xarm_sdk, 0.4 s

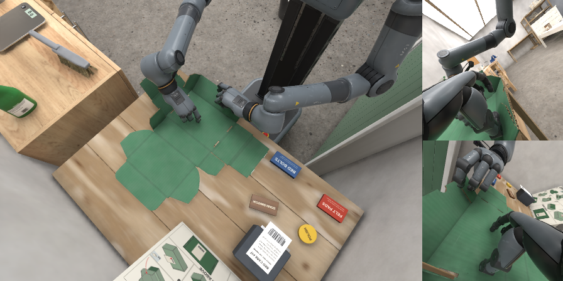R 525 -109 18, 0 1 -100, 13 99 1, 46, tips 16 3 123, 27 87 125, 6 44 71, -13 40 63. L 406 -34 47, 2 -50 -87, -4 87 -50, 28, tips 17 -16 108, 27 -76 109, 6 -44 75, -13 -40 67. Base. Camera 733 213 754, -24 -24 -94, -67 75 -2
right.set_servo_cartesian([524.8, -108.6, 18.4, 179.6, 0.0, 172.7])
right.set_gripper_position(406)
right.move_thumb(16.2, 3.3, 123.5)
right.move_index(27.3, 87.5, 125.0)
right.move_middle(5.6, 43.8, 71.0)
right.move_ring(-13.2, 40.3, 63.3)
left.set_servo_cartesian([405.6, -34.5, 47.0, -150.0, 0.0, -177.5])
left.set_gripper_position(247)
left.move_thumb(17.3, -15.5, 107.6)
left.move_index(26.7, -76.2, 109.0)
left.move_middle(5.6, -43.6, 75.1)
left.move_ring(-13.1, -40.2, 66.9)
base.move(0.0, 0.0, 0.0)

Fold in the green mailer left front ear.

right.set_servo_cartesian([524.1, -111.4, 3.5, 180.1, -0.3, 172.5])
right.set_gripper_position(414)
right.move_thumb(17.2, 3.1, 123.3)
right.move_index(27.3, 89.5, 124.9)
right.move_middle(5.6, 43.8, 72.3)
right.move_ring(-13.2, 40.3, 64.7)
left.set_servo_cartesian([429.6, -35.8, 78.3, -150.3, -0.1, -177.5])
left.set_gripper_position(245)
left.move_thumb(17.5, -16.6, 107.6)
left.move_index(26.0, -76.3, 109.0)
left.move_middle(5.6, -43.6, 75.2)
